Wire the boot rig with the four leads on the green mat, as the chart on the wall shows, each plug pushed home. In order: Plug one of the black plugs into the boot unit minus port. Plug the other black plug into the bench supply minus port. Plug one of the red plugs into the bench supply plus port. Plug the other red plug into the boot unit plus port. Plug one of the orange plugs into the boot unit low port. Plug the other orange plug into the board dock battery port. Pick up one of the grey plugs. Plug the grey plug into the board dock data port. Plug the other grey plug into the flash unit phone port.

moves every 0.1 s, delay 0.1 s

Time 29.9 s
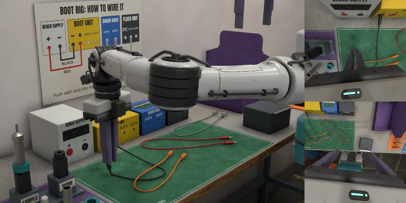C517 R578534553500600500577500564128e651483559 L473613481500600500558500581009e510543416

L487514509
L488515509
L489513508e495496514
L493510505
L496507502500500501512
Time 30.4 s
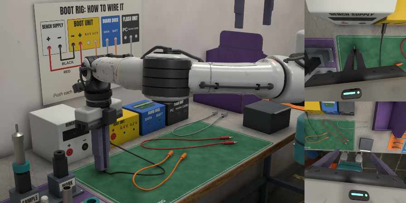C517 R578534553500600500577500564128e651483559 L467619486501600500558500581009e507542424

L498506501
hold
hold
hold
hold
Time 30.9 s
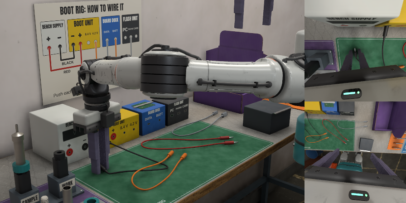C517 R578534553500600500577500564128e651483559 L466622487500600499559501581021e506541425

hold
hold
hold
hold
hold
L500500499504501505500
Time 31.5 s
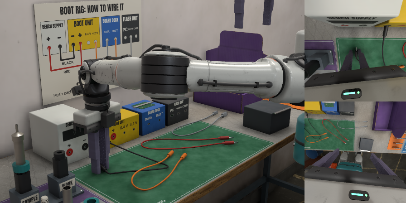C517 R578534553500600500577500564128e651483559 L466621486500600500558500581021e506541424

L500500499508502510500
L501499499511502514500
L501498500512502516500
L501498500511502514500
L501498500509502511478
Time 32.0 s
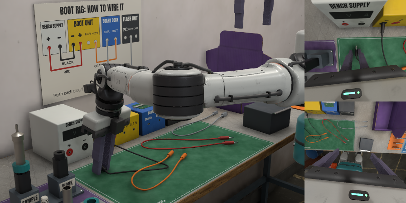C517 R578534553500600500577500564128e651483559 L466621486480597514561501579021e513547409

L501499500505502506500
L500500500502501502500
hold
hold
hold
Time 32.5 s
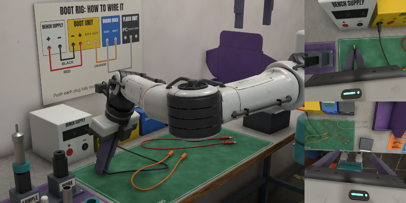C517 R578534553500600500577500564128e651483559 L466620486471593523563500578009e518552402

L497496507497501496500
L493491515493503492500
L490488522490505489500
L489487525488505487500
L490489523489505489500e481475557
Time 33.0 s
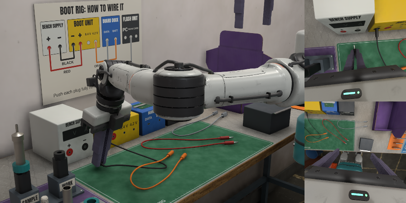C517 R578534553500600500577500564128e651483559 L464617492482597516566500575009e510545414

L492494519492504492500e488483548
L495498510496502496500
hold
hold
hold
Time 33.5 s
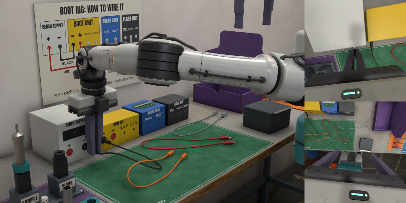C517 R578534553500600500577500564128e651483559 L460614500496600504570500571009e504538434

hold
L500499500
hold
L498499501
L497500502
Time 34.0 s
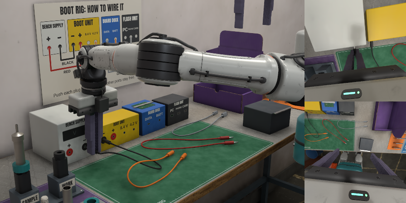C517 R578534553500600500577500564128e651483559 L460614500495600505570500571009e504538434

L495500505
L493500508
L492500509
L490500510
L489498510
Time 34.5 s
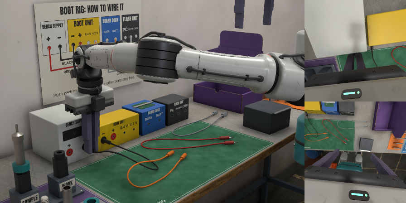C517 R578534553500600500577500564128e651483559 L457614502496600504570500571009e504538439

L490498509
L491499508
L492499507
L495499504
L496499503
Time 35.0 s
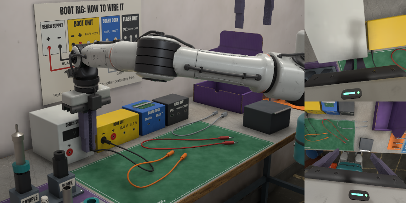C517 R579534552500600500577500564128e651483559 L456614504497600503570500571009e503538443

L499499501
L501499499
L501498498
hold
L501498499
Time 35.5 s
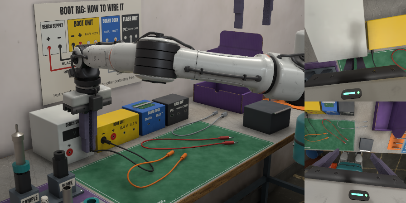C517 R578534553500600500577500564128e651483559 L456614504495600504570500571009e503538441

hold
L500499500
hold
hold
hold
L500500500
hold
hold
hold
L500500500500500500513
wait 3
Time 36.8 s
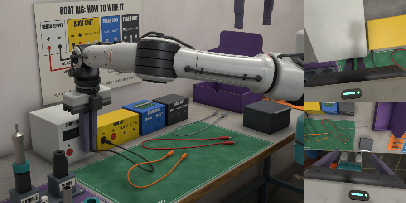C517 R578534553500600500577500564128e651483559 L456614504495600504570500571009e503538441

hold
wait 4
L501500499
hold
hold
R501501501500500500460 L500498500
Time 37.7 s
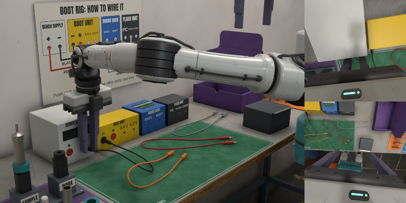C517 R578534553500600500577500564128e651483559 L456614504495600504570500571022e503538441

R505506507501500501460 L502490498
R510514515502500502460 L504480496
R518524527504500503460 L506470496500501500500
R525533538505500504460 L508465497500502500500
R529538543506500505460e542515532 L515472502500507500500
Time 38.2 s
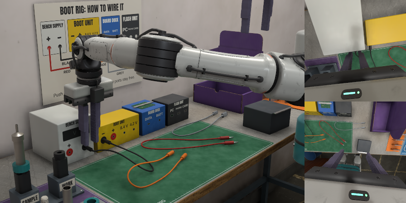C517 R583541559497600504577500564088e658484564 L457606502495600505571500571022e504536438

R530540544506500505460e543520532 L524483508499514500500
R529540544506500505460e541527533 L537493514499522499500
R528538544506500505500 L548499519499529499500
R525534538506500504500 L555500521499533499500e501495502
R521527531505500503500e528527517 L559500522499535499500e501493507
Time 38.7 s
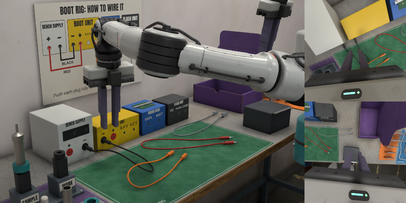C517 R598562583487598514577501564023e682496581 L474598508497600505589501545022e505533435

R513516519e517521514 L560500522499536499500e500493512
R506507509 L559500523499536499500e499494517
R501501502501500500500 L559501522499535499500e500491522
R500500500 L560501522499535499500
L559500522499535500500
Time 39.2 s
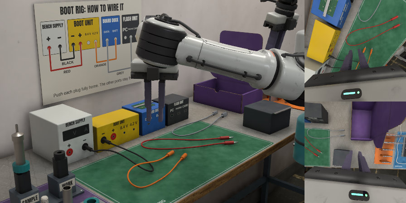C517 R604570592484597519577500564023e690504586 L506598520500600504598501479022e505529443

L559500522499536500500
L559500522499536500500e506491540
L558500522499535500500e509490543
L556501521499533500500e512492544
L551504519500530500500e513496541
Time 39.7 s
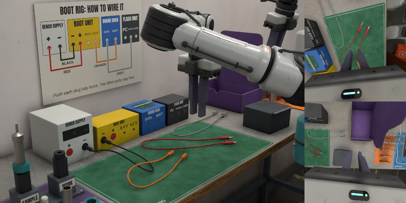C517 R604570592484597519577500564023e690504586 L538598532500600500563500422022e508524464

L539514515500524499500e510504533
L527522511500516499500e507508525
L514524506500508499500
L505521502501503500500
L501513500
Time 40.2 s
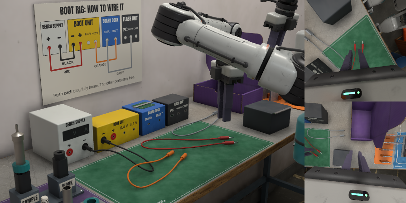C517 R604570592484597519577500564023e690504586 L557606539500600499528499404022e513525481

hold
hold
hold
L499506500500503500500
L499513500500506500500
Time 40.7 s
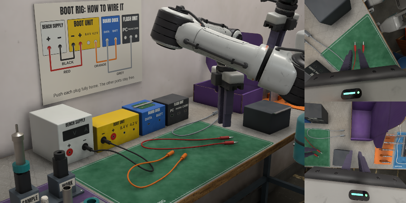C517 R604570592484597519577500564023e690504586 L557609540500600500527500404022e512527481

L500520500500508500500
L500523500500507500500
L500521500500504500500
L500516500500501500478
L500509500
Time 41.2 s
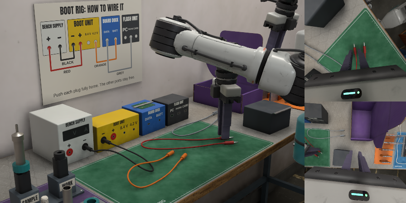C517 R604570592484597519577500564023e690504586 L557620539500600500517500401022e512533483

hold
hold
hold
hold
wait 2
L500489500e501492498
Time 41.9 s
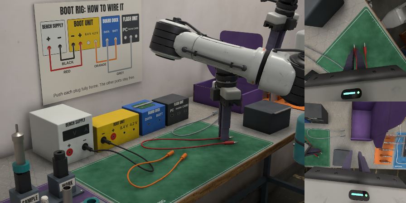C517 R604570592484597519577500564023e690504586 L557621539500600500517500401009e512534484

L500475500e501485494
L499460500e502480492
L499450499e503477490
L497445499500498500500e503476488
L492446496500496500500e503478485
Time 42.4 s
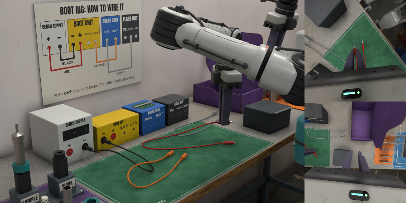C517 R604570592484597519577500564023e690504586 L557605539500600500517500401009e512526480

L481453491499489500500e499482478
L468463485499481500500e495488470
L455479480500473499500e490497461
L446493475500468500500e488505457
L442500473499466500500e490508457
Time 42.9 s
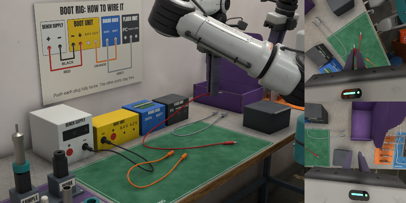C517 R605570592484597519577500564023e690504586 L543583533500600501544500410009e510518465

L441501473499465501500
R500500500 L441500473499465501500
L441500472499465501500
L440500473499465501500e499509472
L441500473500465501500e500507477
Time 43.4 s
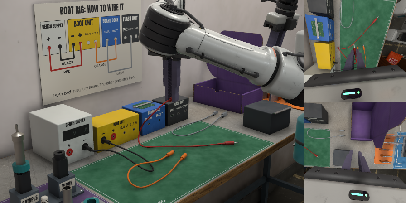C517 R604570592484597519577500564023e690504586 L512583518501600500590499456009e506524443

L441500473500465501500e500507481
L440501473499465501500e500506488
L440501473499464501500e500504494
L441500473499465501500e500503498
L442500474499466501500e500501503
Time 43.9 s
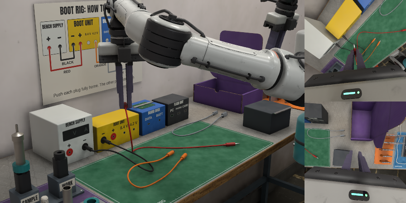C517 R604570592484597519577500564023e690504586 L479583503501600500598499522009e506528434

L445504476499468502500
L455518481499474502500
L467536486500481502500
L480550492500489502500
L491556497500495501500e496518498
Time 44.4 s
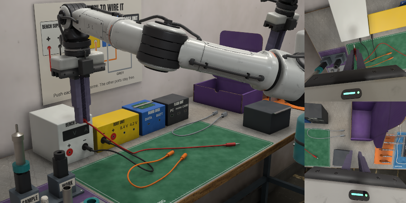C517 R604570592484597519577500564023e690504586 L454591491501600500573499568009e505532437

L498551501e497515499
L500539501e498511499
L500522500
hold
hold
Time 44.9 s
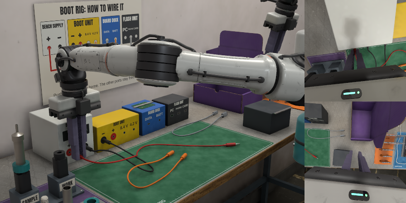C517 R604570592484597519577500564023e690504586 L451614490500600500570500572009e504539436

hold
hold
hold
hold
hold
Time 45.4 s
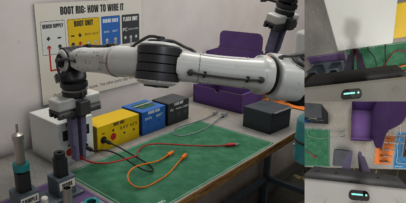C517 R604570592484597519577500564023e690504586 L451614490500600500570500571009e504539436

hold
L498500502
L497500503
L495500505
L493499508
L492499509
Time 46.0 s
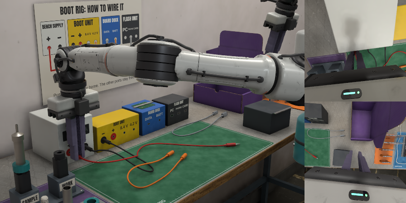C517 R604570592484597519577500564023e690504586 L450614491500600500570500572009e503539439

L491500509
L490500510
L491500509
L491500509
hold
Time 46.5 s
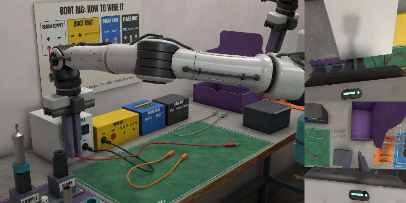C517 R605570592484597519577500564023e690504586 L447614494502600499570499571009e503540446

L495500505
L497500503
L499500501
L501500499
hold
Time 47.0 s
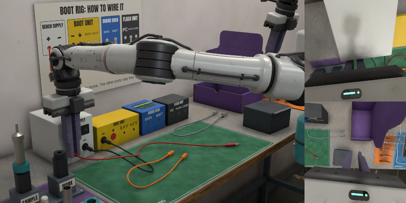C517 R604570592484597519577500564023e690504586 L447614494501600499570500571009e503540445

L502499499
hold
hold
L500499500500500500500
hold
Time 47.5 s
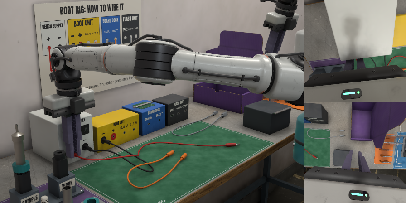C517 R604570592484597519577500564023e690504586 L447614494500600500570500571009e503539444

hold
hold
L500500500
hold
hold
hold
L500500500500500500513
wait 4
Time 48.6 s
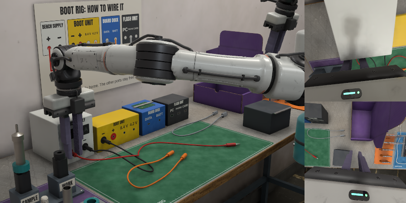C517 R604570592484597519577500564023e690504586 L447614494500600500570500572022e503540444

hold
L502491498
L504480496
L505470496500501500500
L507466498499502500500
L514473501499507500500
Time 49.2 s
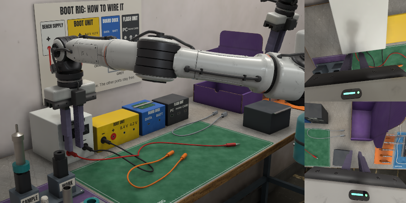C517 R604570592484597519577500564023e690504586 L448606493500600500570500571022e503537441

L524484506500513499500
L536493510500520499500e504494484
L547498514500525500500
L554500517500529500500
L557500517500531499500
